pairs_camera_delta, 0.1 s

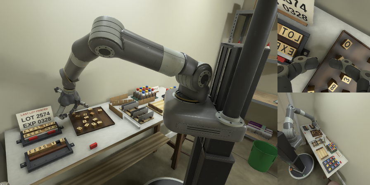R -424 134 917, -27 81 52, 44 -38 81, 21, tips 0 -24 157, 30 124 157, 0 21 160, -30 125 157. Base. Camera 571, 6 -92 -39

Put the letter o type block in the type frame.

position x=-3 y=-13 z=+45 rotation rx=+0.9 ry=+13.4 rz=+8.4 grip=-1 thumb thumb_x=+0 thumb_y=-1 thumb_z=+0 index index_x=+0 index_y=+0 index_z=+0 middle middle_x=+0 middle_y=+0 middle_z=+0 ring ring_x=+0 ring_y=+0 ring_z=+0 | base forward=+0 left=+0 turn_left=+0.0
